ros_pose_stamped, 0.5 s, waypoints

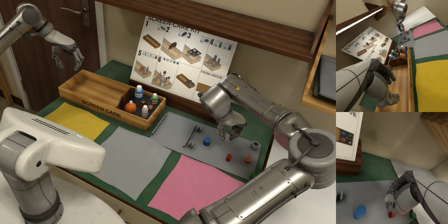R 653 -263 86, 0 0 -100, 70 -71 0, 15, tips 16 35 134, 26 69 136, 7 65 135, -11 47 60. L 621 411 190, -1 0 -100, -50 86 0, 35, tips 14 -25 134, 25 -76 135, 7 -76 135, -11 -43 71. Base. Camera -114 -281 800, 72 24 -65, 39 -92 9
right_pose: {position: {x: 0.6529, y: -0.2634, z: 0.0857}, orientation: {x: 0.926, y: 0.378, z: -0.001, w: 0.001}}
right_gripper: {position: 0.0155}
right_thumb: {thumb_x: 0.0161, thumb_y: 0.0355, thumb_z: 0.1338}
right_index: {index_x: 0.0255, index_y: 0.0694, index_z: 0.1355}
right_middle: {middle_x: 0.0066, middle_y: 0.0650, middle_z: 0.1346}
right_ring: {ring_x: -0.0108, ring_y: 0.0470, ring_z: 0.0601}
left_pose: {position: {x: 0.6208, y: 0.4107, z: 0.1901}, orientation: {x: 0.261, y: -0.965, z: 0.001, w: 0.003}}
left_gripper: {position: 0.0350}
left_thumb: {thumb_x: 0.0144, thumb_y: -0.0251, thumb_z: 0.1344}
left_index: {index_x: 0.0254, index_y: -0.0764, index_z: 0.1355}
left_middle: {middle_x: 0.0069, middle_y: -0.0764, middle_z: 0.1354}
left_ring: {ring_x: -0.0107, ring_y: -0.0435, ring_z: 0.0713}
base: {forward: 0.0000, left: 0.0000, turn_left: 0.000}

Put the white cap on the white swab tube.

right_pose: {position: {x: 0.6514, y: -0.1861, z: 0.1190}, orientation: {x: 0.931, y: 0.364, z: 0.000, w: -0.002}}
right_gripper: {position: 0.0007}
right_thumb: {thumb_x: 0.0161, thumb_y: 0.0465, thumb_z: 0.1308}
right_index: {index_x: 0.0245, index_y: 0.0633, index_z: 0.1340}
right_middle: {middle_x: 0.0065, middle_y: 0.0611, middle_z: 0.1329}
left_pose: {position: {x: 0.6210, y: 0.4110, z: 0.1896}, orientation: {x: 0.261, y: -0.965, z: 0.001, w: 0.003}}
left_gripper: {position: 0.0351}
left_thumb: {thumb_x: 0.0141, thumb_y: -0.0249, thumb_z: 0.1344}
left_index: {index_x: 0.0256, index_y: -0.0762, index_z: 0.1355}
left_middle: {middle_x: 0.0071, middle_y: -0.0764, middle_z: 0.1355}
left_ring: {ring_x: -0.0107, ring_y: -0.0435, ring_z: 0.0714}
base: {forward: 0.0002, left: -0.0001, turn_left: 0.000}
